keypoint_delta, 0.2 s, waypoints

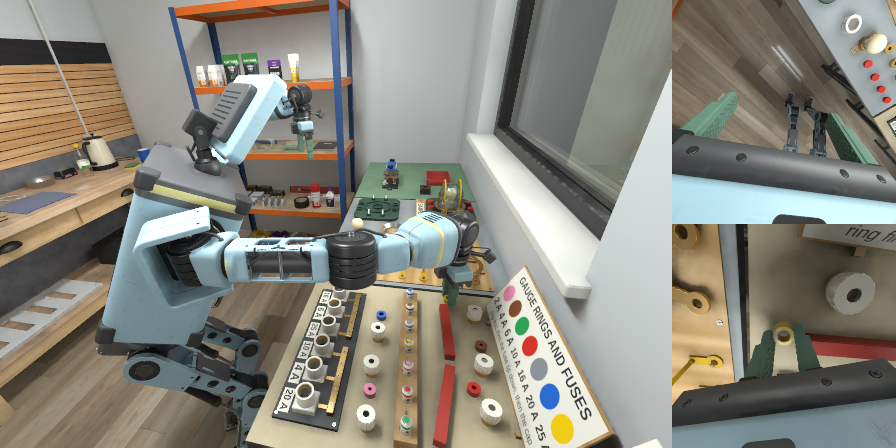R 278 583 641, 0 100 0, 12 0 -99, 24. L -137 305 1190, 0 100 0, 37 0 -93, 110. Base. Camera 1461, -3 47 88, 100 6 0

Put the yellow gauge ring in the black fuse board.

R488471495501499478495499526 L500500500 B500500500
